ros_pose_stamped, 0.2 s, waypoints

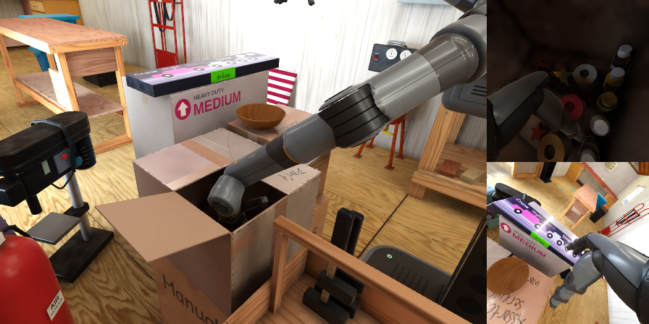R 602 73 1164, 0 0 -100, 100 0 0, 96, tips 17 -13 122, 29 106 124, 6 107 125, -18 107 121. L 426 467 546, -37 4 -93, -72 62 31, 91, tips 16 7 124, 28 -100 125, 6 -101 125, -17 -100 121. Camera 0 955 1200, 58 -64 -50, -73 -68 2
right_pose: {position: {x: 0.6025, y: 0.0727, z: 1.1638}, orientation: {x: 0.707, y: 0.707, z: 0.000, w: 0.000}}
right_gripper: {position: 0.0960}
right_thumb: {thumb_x: 0.0168, thumb_y: -0.0127, thumb_z: 0.1219}
right_index: {index_x: 0.0291, index_y: 0.1059, index_z: 0.1235}
right_middle: {middle_x: 0.0056, middle_y: 0.1070, middle_z: 0.1246}
right_ring: {ring_x: -0.0180, ring_y: 0.1068, ring_z: 0.1211}
left_pose: {position: {x: 0.4256, y: 0.4668, z: 0.5460}, orientation: {x: 0.427, y: -0.884, z: -0.100, w: 0.161}}
left_gripper: {position: 0.0911}
left_thumb: {thumb_x: 0.0164, thumb_y: 0.0074, thumb_z: 0.1236}
left_index: {index_x: 0.0284, index_y: -0.0997, index_z: 0.1250}
left_middle: {middle_x: 0.0056, middle_y: -0.1008, middle_z: 0.1247}
left_ring: {ring_x: -0.0174, ring_y: -0.1002, ring_z: 0.1215}

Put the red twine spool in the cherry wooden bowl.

right_pose: {position: {x: 0.6023, y: 0.0728, z: 1.1639}, orientation: {x: 0.707, y: 0.707, z: 0.000, w: 0.000}}
left_pose: {position: {x: 0.4249, y: 0.4658, z: 0.5298}, orientation: {x: 0.426, y: -0.885, z: -0.100, w: 0.161}}
left_gripper: {position: 0.0912}
left_index: {index_x: 0.0283, index_y: -0.0999, index_z: 0.1250}
left_middle: {middle_x: 0.0056, middle_y: -0.1010, middle_z: 0.1247}
left_ring: {ring_x: -0.0176, ring_y: -0.1003, ring_z: 0.1214}
